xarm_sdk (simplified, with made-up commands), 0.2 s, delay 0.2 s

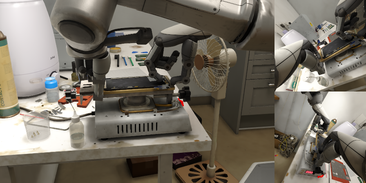R 636 232 112, 19 -4 -98, 96 -21 19, 6, tips 17 35 122, 18 67 124, 7 47 80, -11 43 71. L 782 248 104, 2 -21 -98, -9 97 -21, 6, tips 17 -35 122, 18 -67 124, 7 -47 80, -11 -44 71. Camera 756 804 325, -9 -92 -38, -99 10 -2
right.set_servo_cartesian([636.4, 231.6, 111.8, 168.8, 0.2, 77.9])
right.set_gripper_position(46)
right.move_thumb(17.1, 35.2, 122.3)
right.move_index(18.2, 67.0, 123.8)
right.move_middle(6.7, 47.2, 80.1)
right.move_ring(-10.9, 42.9, 71.3)
left.set_servo_cartesian([782.0, 248.4, 104.0, -168.0, 0.0, -174.9])
left.set_gripper_position(46)
left.move_thumb(17.2, -35.0, 121.9)
left.move_index(18.2, -66.8, 123.8)
left.move_middle(6.6, -46.9, 80.0)
left.move_ring(-11.1, -43.8, 71.0)

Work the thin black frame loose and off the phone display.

right.set_servo_cartesian([638.4, 232.1, 107.9, 168.8, 0.0, 77.9])
right.set_gripper_position(45)
right.move_thumb(17.2, 35.1, 122.6)
right.move_index(18.2, 67.3, 123.3)
right.move_middle(6.7, 47.2, 79.4)
right.move_ring(-11.0, 42.8, 71.3)
left.set_servo_cartesian([781.6, 249.5, 94.1, -168.6, -0.2, -174.9])
left.set_gripper_position(59)
left.move_thumb(17.1, -35.1, 121.8)
left.move_index(17.2, -69.2, 126.8)
left.move_middle(6.2, -47.3, 79.5)
left.move_ring(-11.1, -43.8, 71.1)
